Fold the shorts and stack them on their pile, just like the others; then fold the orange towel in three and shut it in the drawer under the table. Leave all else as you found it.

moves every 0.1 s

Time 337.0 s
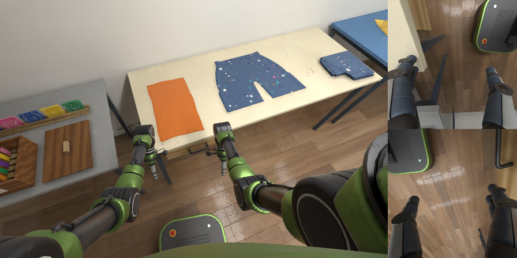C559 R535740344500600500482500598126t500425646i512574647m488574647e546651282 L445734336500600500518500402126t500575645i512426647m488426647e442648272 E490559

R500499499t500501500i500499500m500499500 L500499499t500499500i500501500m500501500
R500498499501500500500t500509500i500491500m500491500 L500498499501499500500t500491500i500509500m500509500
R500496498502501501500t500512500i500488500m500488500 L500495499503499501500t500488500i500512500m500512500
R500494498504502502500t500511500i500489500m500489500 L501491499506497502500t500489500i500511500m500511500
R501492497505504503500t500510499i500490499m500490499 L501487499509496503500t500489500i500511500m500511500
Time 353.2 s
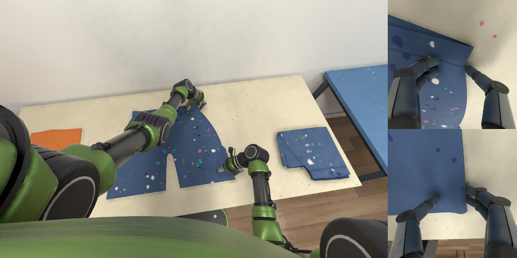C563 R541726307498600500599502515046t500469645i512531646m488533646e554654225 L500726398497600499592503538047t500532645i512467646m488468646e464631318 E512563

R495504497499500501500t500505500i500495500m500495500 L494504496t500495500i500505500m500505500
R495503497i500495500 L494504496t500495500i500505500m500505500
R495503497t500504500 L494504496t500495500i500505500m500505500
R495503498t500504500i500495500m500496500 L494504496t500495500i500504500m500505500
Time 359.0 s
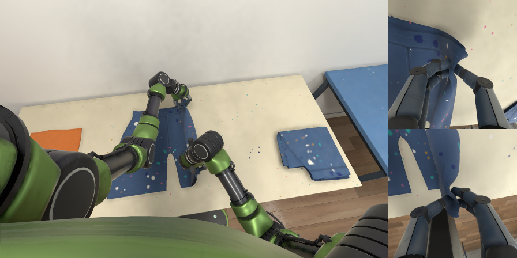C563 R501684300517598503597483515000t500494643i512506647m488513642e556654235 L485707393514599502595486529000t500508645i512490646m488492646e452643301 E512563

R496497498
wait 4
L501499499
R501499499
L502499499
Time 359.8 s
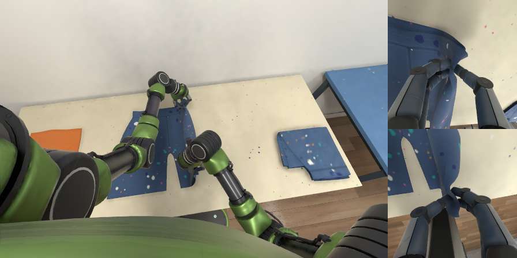C563 R500683300517598503597483515000t500494643i512506647m488513642e556654235 L484707393514599502595486529000t500508645i512490646m488492646e452643302 E512563

hold
R501500499
hold
hold
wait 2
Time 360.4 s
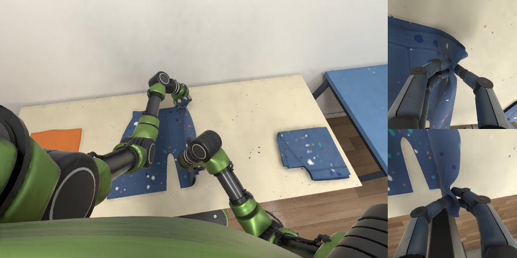C563 R500684300517599503597483515000t500494643i512506647m488513642e556654235 L485707393514599502595487529000t500508645i512490646m488492646e452643302 E512563

B499504500
B495514500
B490528500
L496499499501500499500 B485540500
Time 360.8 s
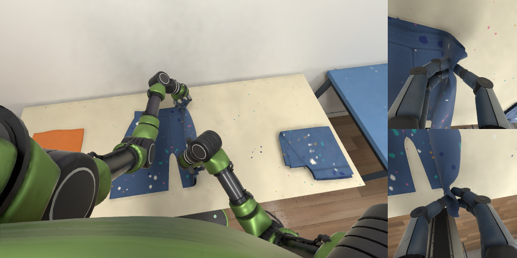C563 R498684300516599503598484515000t500494643i512506647m488513642e552654235 L483707393513599502595487529000t500508645i512490646m488492646e448643301 E512563

B482550500
B479556499
L498499499 B478559499
B479558500
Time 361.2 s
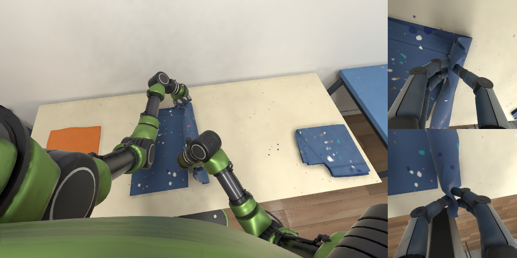C563 R500683300517598503597483515000t500494643i512506647m488513642e557654235 L485707393514599502595486528000t500508645i512490646m488492646e452644301 E512563

B480554500
B483547500
B486537500
B491525500
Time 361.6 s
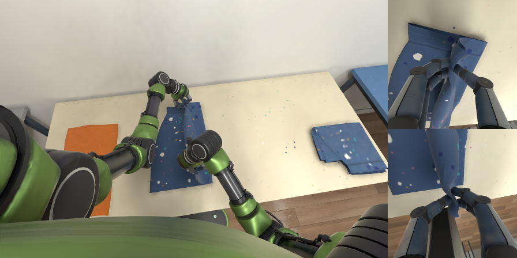C563 R501684300517598503597482515000t500494643i512506647m488513642e558654236 L486707393514599502595486528000t500508645i512490646m488492646e453643302 E512563

B495512500
hold
hold
hold
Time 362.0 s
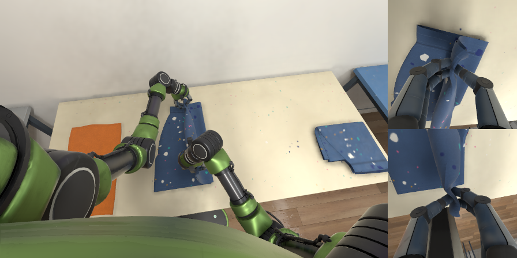C563 R501684300517599503597483515000t500494643i512506647m488513642e556654235 L485707393514599502595486528000t500508645i512490646m488492646e452643302 E512563

hold
hold
hold
hold
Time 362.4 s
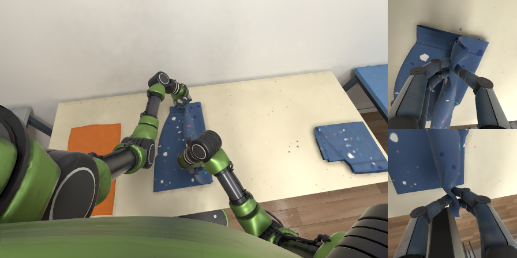C563 R500683300517598503597483515000t500494643i512506647m488513642e556654235 L485707393514599502595486528000t500508645i512490646m488492646e452644301 E512563

hold
hold
hold
hold
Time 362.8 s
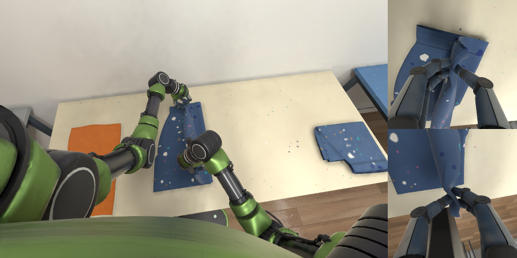C563 R500684300517599503597483515000t500494643i512506647m488513642e555654235 L484707393514599502595486528000t500508645i512490646m488492646e451643301 E512563

hold
hold
R497502498 L499500499
R494505498 L499501499500501500500
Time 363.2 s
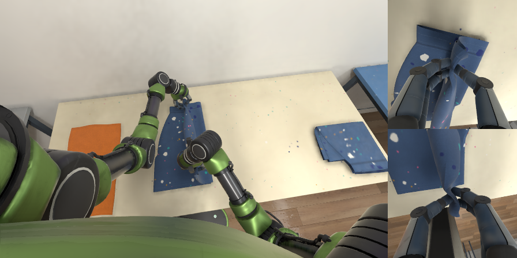C563 R500684300517598503597483515000t500494643i512506647m488513642e556654235 L484707393514599502595486528000t500508645i512490646m488492646e452644301 E512563

R489508497 L498502499
R484511496 L496503498501502500500
R480515495500500501500 L495504498501503500500
R476518494 L494506498501504500500
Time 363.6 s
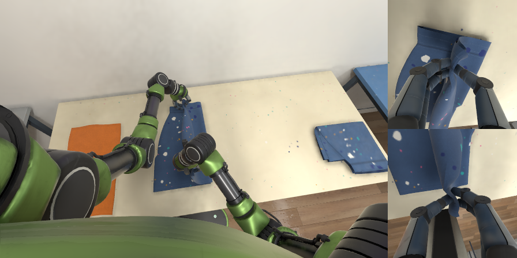C563 R495687299517598503597483515000t500494643i512506647m488513642e555654236 L483708393514599502595486526000t500508645i512490646m488492646e451643301 E512563

R475520494 L494506499501504500500
R475521494 L494507499501504499500
R476521495500500501500 L495506499
R477521495500500502500 L495507498500503500500
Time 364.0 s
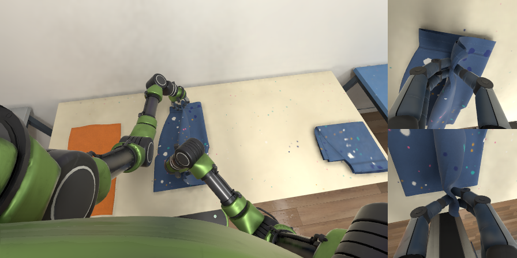C563 R486695298517599502597483515000t500494643i512506647m488513642e553654238 L481711393515599503596485522000t500508645i512490646m488492646e450643302 E512563

R478520495 L495507498500504501500
R479520495500500502500 L495507499500504501500
R480520495500500503500 L496507499500504501500
R481520495500500503500 L496507499501503502500
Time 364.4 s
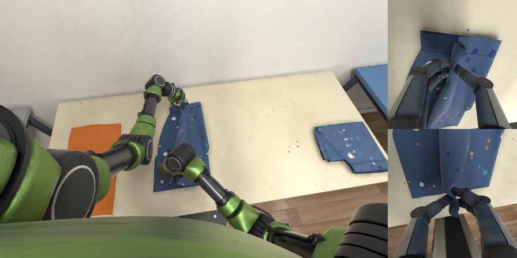C563 R479702297515599502598485515000t500494643i512506647m488513642e551654240 L480713393514599502597486518000t500508645i512490646m488492646e450642304 E512563

R482520495500500504500 L496507498500503503500
R483520496500500504500 L496507498500503503500
R484520496500500504500 L497507499500503504500
R484520496499500504500 L498508499500503504500
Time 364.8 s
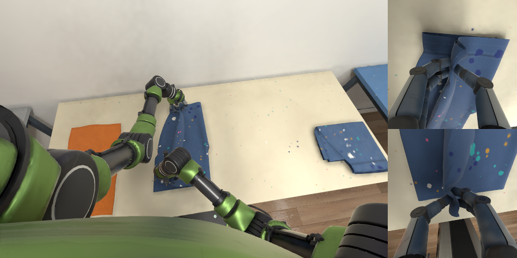C563 R473709295511599502598489515000t500494643i512506647m488513642e550654241 L478716392511599501598489514000t500508645i512490646m488492646e450641305 E512563

R484520496499500505500 L498508499500503505500
R485520496499500505500 L497508499500502505500
R487520496500500505500 L497508499500502505500
R488519496500500505500 L498508499499502505500
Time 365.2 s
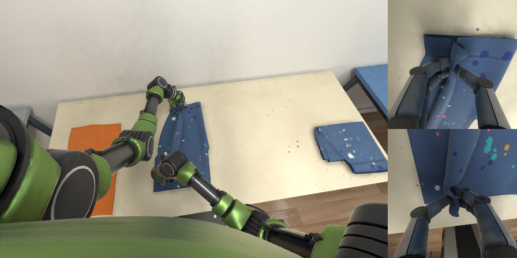C563 R467716294506600501599494515000t500494643i512506647m488513642e548654242 L477720392505600501599494512000t500508645i512490646m488492646e451640307 E512563

R489517497500500505500 L499507499499503504500
R491515497499500505500 L499505499500502504500
R494511498 L499504499500502503500
R496508497 L499503499
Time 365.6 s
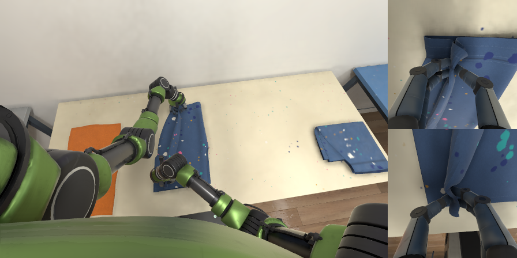C563 R464721294501600500599499515000t500494643i512506647m488513642e547654242 L476722392501600500600499509000t500508645i512490646m488492646e451639308 E512563

R497504498 L500501499
R498502498500499501500 L500500499500500501500
hold
hold
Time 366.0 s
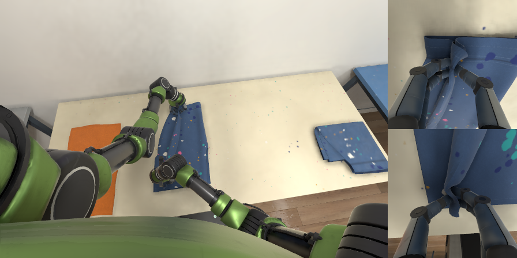C563 R463723294500600500599500515000t500494643i512506647m488513642e547654243 L476723392500600500600500508000t500508645i512490646m488492646e452639309 E512563

hold
hold
R500499498500500501500t500524486i500474486m500490497 L499499499t500471481i500525488
R498499498t500512493i500486492m500498500 L498499499500500501500t500483489i500514493m500513493
R497499498500500502500t500488501i500511499m500512503 L497499499500500502500t500509498i500492499m500490499
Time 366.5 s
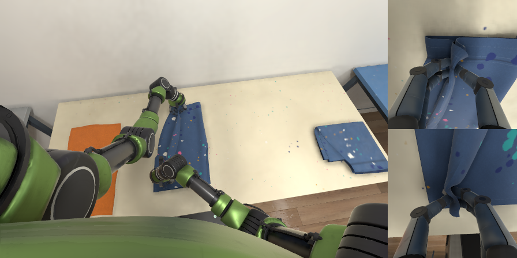C563 R463723294499600500599501516000t500494643i512506647m488513643e547654243 L476723392499600500600501509000t500508645i512490646m488492646e452639309 E512563

R496499498500500502500t500471503i500526500m500522504 L497499499500500503500t500527500i500476500m500475500
R497499498500500503500t500467503i500526500m500523503 L497499499500500503500t500530501i500472501m500471501
R497500498500500503500i500525500m500515502 L497499498t500525501
R497500499t500490500i500512499 L497499498500500502500t500510500i500490500m500490500
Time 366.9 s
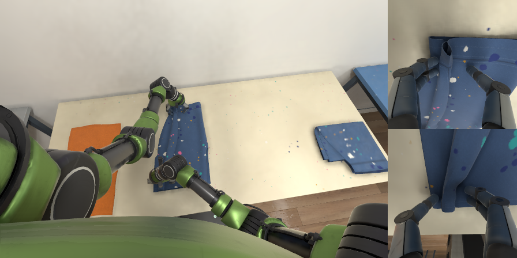C563 R461723293496600500599504516055t500463646i512534647m488536647e547654242 L474723392496600500600504509056t500538645i512464647m488464647e452639309 E512563

R497499499499500502500t500498500 L496499498500500503500t500502500i500498500
R496499499499500502500i500501500 L496498499
R497499498500500503500 L497498499500500503500
R497499498500500503500 L497499498
